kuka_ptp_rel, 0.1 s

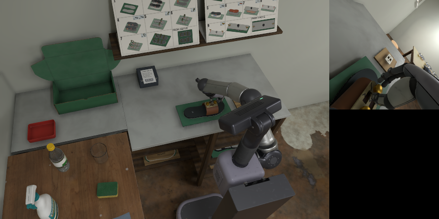R joints 148 -11 19 90 -37 -75 128, 492 -94 96, 0 0 -100, 1 -100 0, 22, tips 12 22 104, 20 56 106, 5 57 106, -8 34 55. Torso joints 725. Base. Camera -339 448 1274, 57 -17 -80, -26 -97 2

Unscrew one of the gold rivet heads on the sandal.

PTP_REL {A1 -1.81, A2 -0.36, A3 -1.51, A4 -3.17, A5 3.48, A6 -3.12, A7 3.82}
GRIP(21.8)
